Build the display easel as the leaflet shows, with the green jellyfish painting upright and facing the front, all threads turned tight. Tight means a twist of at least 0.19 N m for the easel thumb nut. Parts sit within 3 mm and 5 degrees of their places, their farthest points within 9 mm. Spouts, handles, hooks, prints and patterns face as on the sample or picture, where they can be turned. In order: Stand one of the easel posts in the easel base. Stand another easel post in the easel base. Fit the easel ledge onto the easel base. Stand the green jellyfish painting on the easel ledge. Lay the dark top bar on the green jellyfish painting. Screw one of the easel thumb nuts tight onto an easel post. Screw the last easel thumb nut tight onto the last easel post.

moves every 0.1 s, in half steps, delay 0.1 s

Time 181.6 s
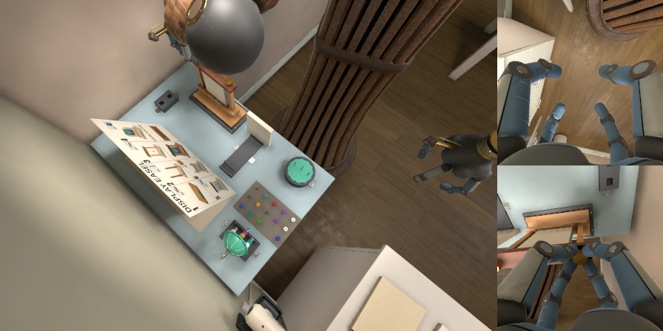C572 R449670410500600499514501599019t500481679i519500678m500520679r480500679e489564323 L642680305500600500458500591090t500555679i555500679m500445679r446500679e737583340

R500498503500552500500t500513493i481502489m498481489r519497489
R502498501502536501500
R502498501501524498500t500512493i483503490m498482490r518497490
R500498503501520498500
R500498503500518500500
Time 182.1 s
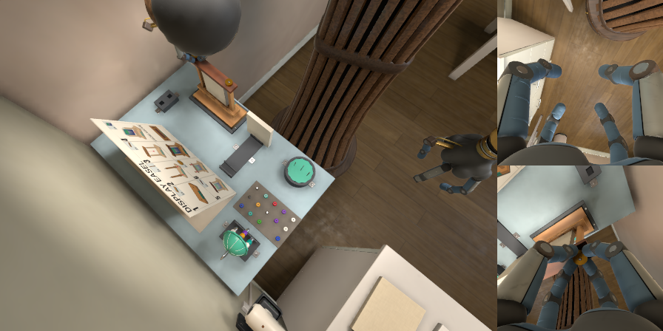C572 R448670410500600500550500587019t500481679i519500678m500520678r480500679e481555324 L642680305500600500458500591090t500555679i555500679m500445679r446500679e737583340

R502498501500518500500e487478501
R500498503500520500500
R499498502500520500500
R500498500500520500500
R502498501500520500500
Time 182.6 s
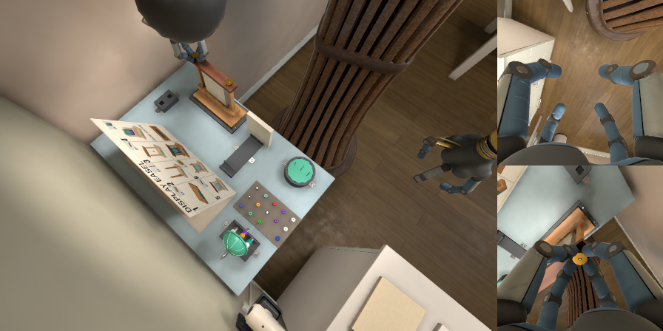C572 R448670410500600500565500576019t500481678i519500678m500520678r480500679e477550325 L642680305500600500458500591090t500555679i555500679m500445679r446500679e737583340

R500498503500520500500
R500498503500520500500
R500498503500520500500
R500498503500520500500
R502498501500520500500t500513493i481502489m498481489r520497489
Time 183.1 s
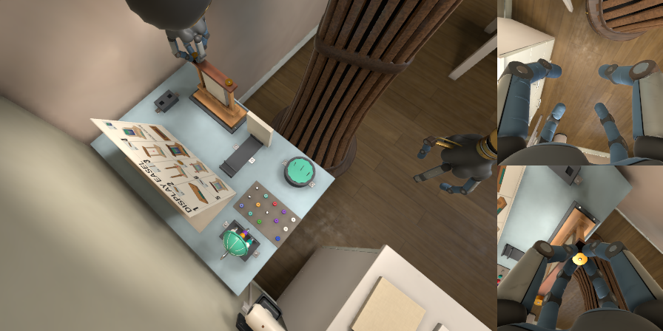C572 R448670410500600500578500563019t500481679i519500678m500520678r480500679e474546326 L642680305500600500458500591090t500555679i555500679m500445679r446500679e737583340

R502498501500520500500t500515492i479502488m498479488r522497487
R500498503500520500500t500512493i483502490m497482490r518497489
R500498503500520500500
R502498501500528500500e480470507
R502498501500544500500
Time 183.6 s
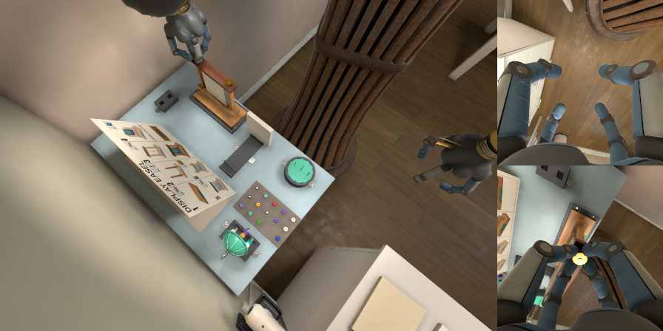C572 R448670410500600500589500546019t500481678i519499678m500520678r480500678e470543327 L642680305500600500458500591090t500555679i555500679m500445679r446500679e737583340

R500498503500548500500
R500498503500536500500e493486503
R502498501500526500500e510506493
R502498501500522500500e510506493
R502498501500520500500
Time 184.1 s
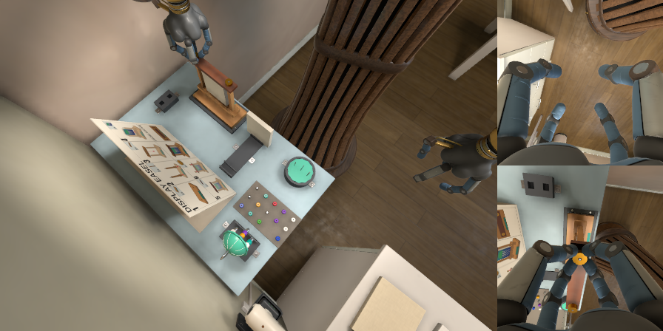C572 R448670411500600500599500514019t500481678i519499678m500520678r480500678e466538329 L642680306500600500458500591090t500555679i555500679m500445679r446500679e737583340

R499498502500520500500t500512494
R500498503500528500500t500513493i482502489m497481489r520497488e496492502
R500498503500544500500i483502490m497483490r519497489e504502498
R502498501500554500500e504500498
R502498501500558500500e500496500
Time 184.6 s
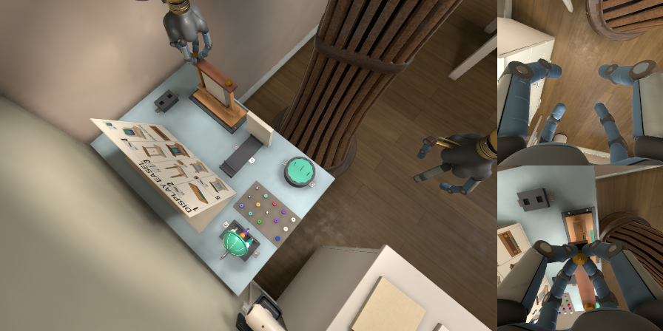C572 R448670410500600500599500483019t500481678i519499678m500520678r480500678e466537330 L642680306500600500458500591090t500555679i555500679m500445679r446500679e737583340

R500498503500560500500e499498502
R500498503500562500500e500498500
R502498501500560500500e500496500
R502498501500560500500
R500498503498550499500
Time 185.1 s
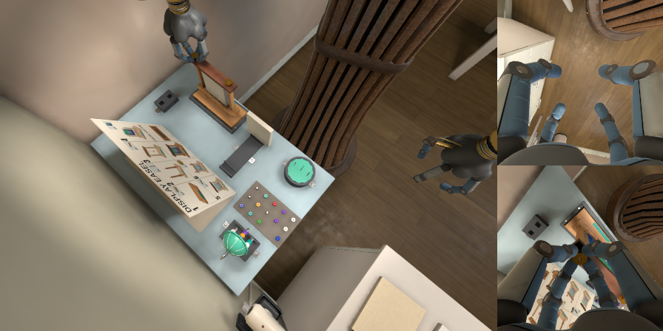C572 R448670410500600500574500433019t500481678i519499678m500520678r480500678e465537330 L642680305500600500458500591090t500555679i555500679m500445679r446500679e737583340

hold
R500498503500506500500i481503489m497481489r520497488
Rt500514493i479503488m497478488r522497487
Rt500516491i477503486m497476486r525497485
Rt500517490i475503485m497475485r526497484
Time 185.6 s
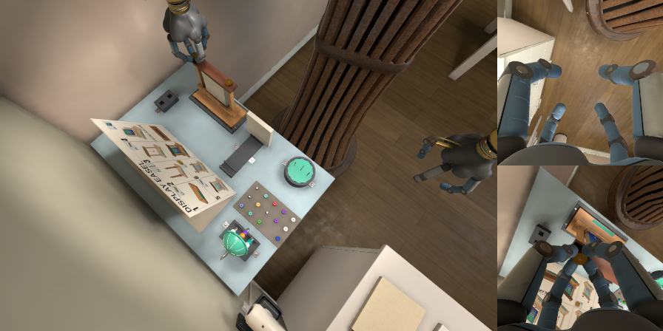C572 R448670410500600500561500421019t500481678i519499678m500520678r480500678e462533332 L642680305500600500458500591090t500555679i555500679m500445679r446500679e737583340

hold
R502496501
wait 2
R502496501499496502500t500514492i480502488m498480488r521497487
R502496501497492500500t500505497i492501496m499492496r508499496
R503496502498484499500t500499500i501500500m500501500r499500500
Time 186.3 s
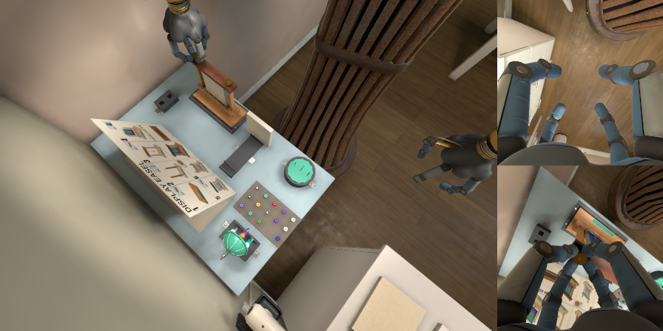C572 R448670410500600500562500422019t500482678i518499678m500520678r480500678e462533332 L642680305500600500458500591090t500555679i555500679m500445679r446500679e737583340

R500498503500470500500t500499500
R500498503500438500500t500498500i502500500m501501500r499500500
R502498501500408500500t500498499i502499499m501502499r499501499
R502498501500394500500t500495499i505499499m501504499r496501499
R502498501499390502500t500495500i505500500r496501500
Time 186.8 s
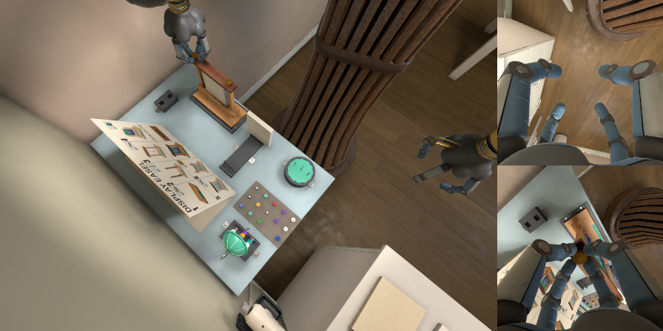C572 R448670410500600500591500458025t500478679i522500679m499523679r477499679e471542327 L642680306500600500458500591090t500555679i555500679m500445679r446500679e737583340

R502500501499390502500r497500500
R500500503499392502500t500499501m500501501
R499500504500392500500
R499502504500392500500
R500502503497392500500
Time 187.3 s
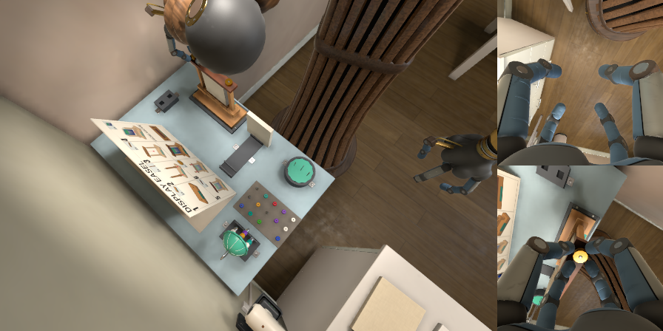C572 R449669410500600501582500558033t500474679i526500679m500527679r473500678e492565322 L642680305500600500458500591090t500555679i555500679m500445679r446500679e737583340

R500500503497392500500r500500501
R500500503500390500500
R500500503500390500500
R500500503497392500500
R499500504497392500500
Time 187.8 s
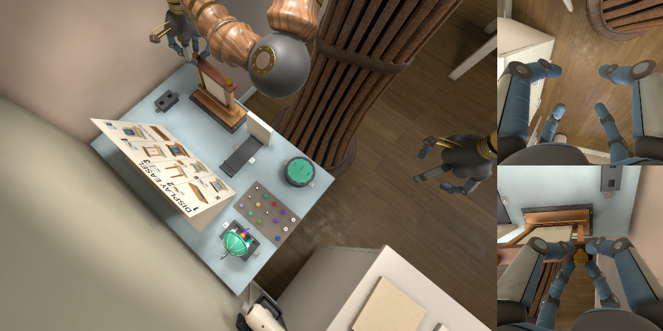C572 R449669410500600501481499598033t500474679i526500679m500526679r473500679e516594332 L642680305500600500458500591090t500555679i555500679m500445679r446500679e737583340

R499502504498392499500
R498502503498392499500
R499502504497392500500
R500500503497392500500
R500500503498392499500
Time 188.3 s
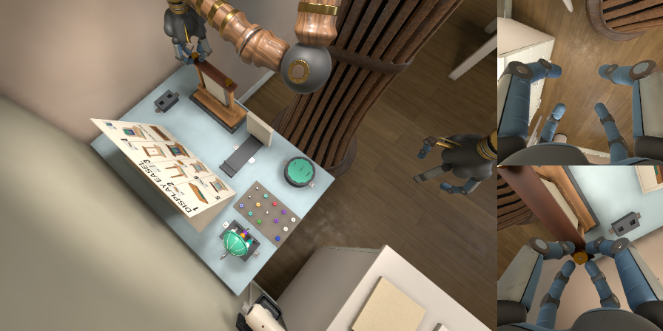C572 R449669410500600500410500543033t500474679i526500679m500526679r473500679e530610347 L642680305500600500458500591090t500555679i555500679m500445679r446500679e737583340

R499502504500392500500e545556597
R498502503498392499500
R498500503498392499500
R499500504498392499500
R500500503497392500500
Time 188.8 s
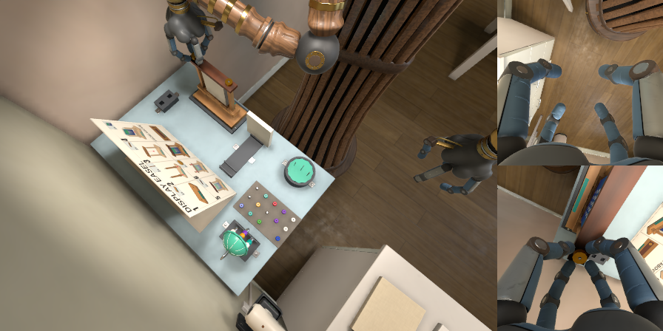C572 R449669410500600501417500444033t500474679i526500679m500526679r473500679e541625372 L642680305500600500458500591090t500555679i555500679m500445679r446500679e737583339

R499502502498392499500
R499500502498392499500
R500500503500394500500
R500500503500400500500e507510545
R498500503500436500500
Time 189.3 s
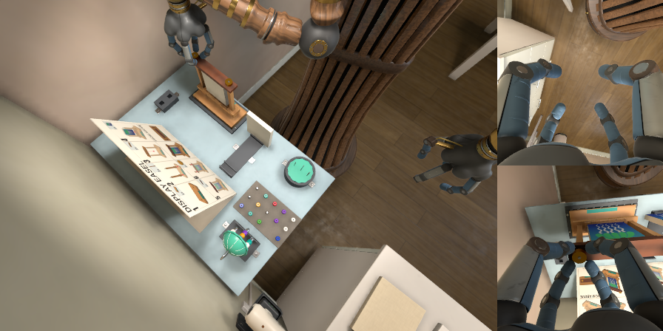C572 R449669410500600500506500400033t500474679i526500679m500526679r473500679e545630388 L642680305500600500458500591090t500555679i555500679m500445679r446500679e737583339

R498500503498476499500
hold
hold
hold
R500500503
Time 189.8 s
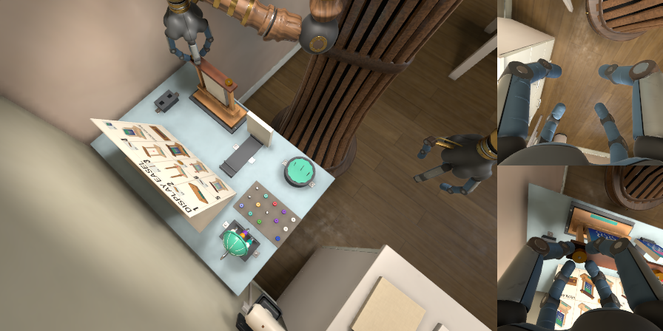C572 R449669410500600500534500406033t500474679i526500679m500526679r473500679e545631393 L642680305500600500458500591090t500555679i555500679m500445679r446500679e737583339

hold
R500502503
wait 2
R498500503
hold
R498500503500502500500t500506500i495500500m500495500r506500500
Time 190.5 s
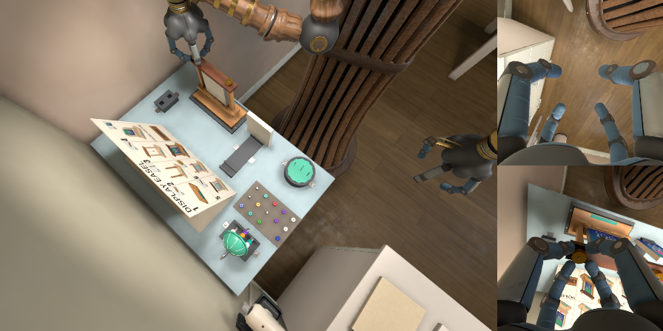C572 R449669410500600500534500406033t500474679i526500679m500526679r473500679e545631392 L642680305500600500458500591090t500555679i555500679m500445679r446500679e737583339

R498500503500506500500
R499500504500512500500t500506500i495500500m500494500r506500500e498496479
R500500503500520500500t500501499i495500500m500494499r507500499e495492462
R499500502500530500500t500504498i497500498m500496498r505499498e494488451
R499500502500544500500t500511494i487501492m499486492r514499492
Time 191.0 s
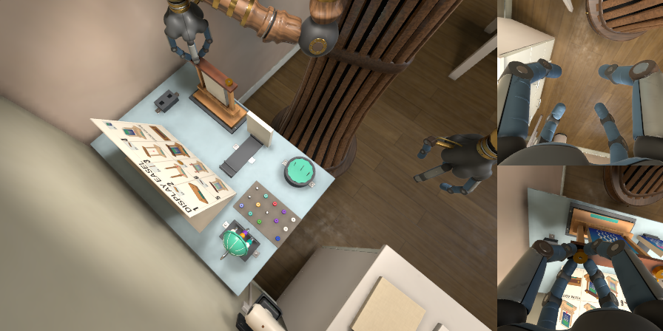C572 R449669411500600500525500403024t500479680i522500679m500522680r479501680e545630388 L642680305500600500458500591090t500555679i555500679m500445679r446500679e737583339

R499500502500554500500t500517491i478502487m499478487r523499486
R500500503500560500500t500519489i474502484m498474484r526499483
R500500503500566500500r525497485
R500498503500570500500t500517490i475503485m496475485r524496485
R502498501500570500500i475504485m495476485r523495486
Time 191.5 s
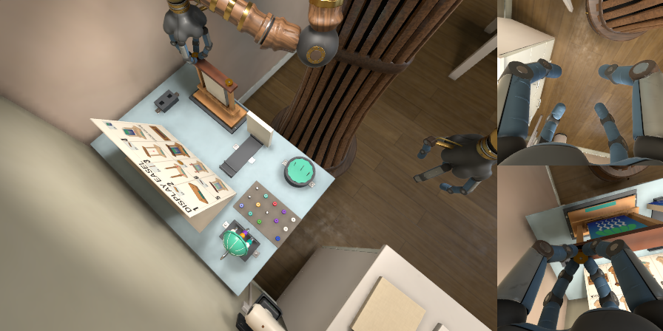C572 R448670411500600500474500403019t500481678i521498678m503520678r482503678e542627377 L642680305500600500458500591090t500555679i555500679m500445679r446500679e737583339

R500498500502568501500t500515492i477505487m494478487r520495488
R500498500502568501500t500512493i481505489m494482489r517494490
R500498503500570500500t500514492i479506488m493479488r519494489
R500500503500570500500t500516491i476506486m493477486r522493487
R500500500500570500500t501517490i475507485m493476485r523493486
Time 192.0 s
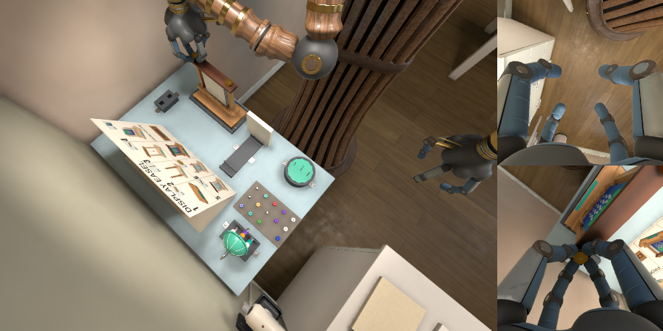C572 R448670410500600500420500440019t500481678i521497678m503520678r482503678e537620362 L642680305500600500458500591090t500555679i555500679m500445679r446500679e737583339

R502498501500568500500t501517490m492476485r523492486
R500498503500552500500
R500498503500534500500t501516491i475509485m490476485r522489486
R500498503500526500500
R500500503500494500500t501516490i475511484m488476485r521488486
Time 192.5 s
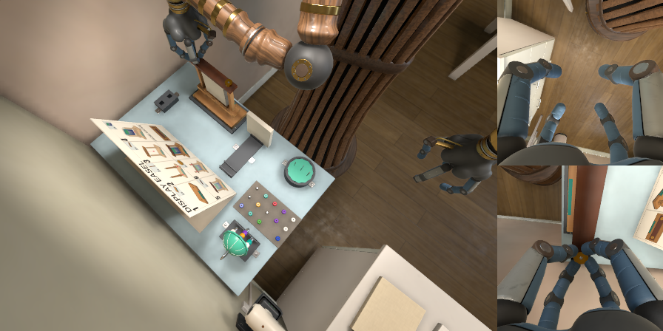C572 R448670410500600499401500488018t500482678i520496678m505519678r483504678e531612349 L642680305500600500458500591090t500555679i555500679m500445679r446500679e737583340

hold
Rt501516491i475512485m487476485r522487486
Rt501516491i476512485
Rt501516491r523487486
R499498502500508500500t501516491i476512485
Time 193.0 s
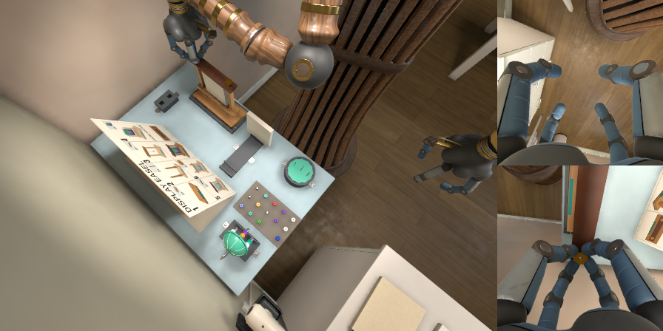C572 R449670410500600500401500484018t500481678i520497678m503519678r482503678e531613350 L642680305500600500458500591090t500555679i555500679m500445679r446500679e737583340

R499498502500526500500t501516491i476513485m488476485r523486486
R500498503500540500500t502517491m487476485
R500498503500528500500t502517491
Rt502517491i476514485m486476485r523485485
R499498502500504500500t502516490r523484485
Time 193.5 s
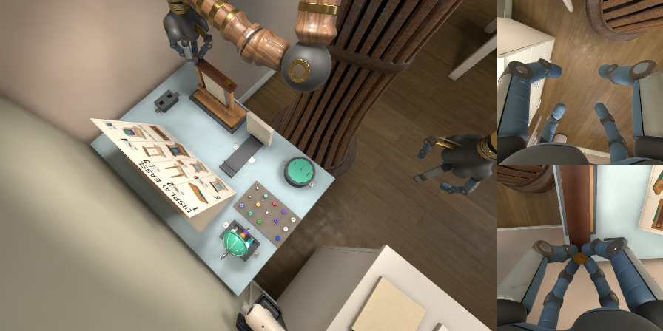C572 R448670410500600500400500503018t500482678i520497678m503519678r482503678e529609346 L642680305500600500458500591090t500555679i555500679m500445679r446500679e737583340

Rt502516490i476515484
Rt502517490m485476484
Rt502516490
Rt502516490i476515484
Rt502516490
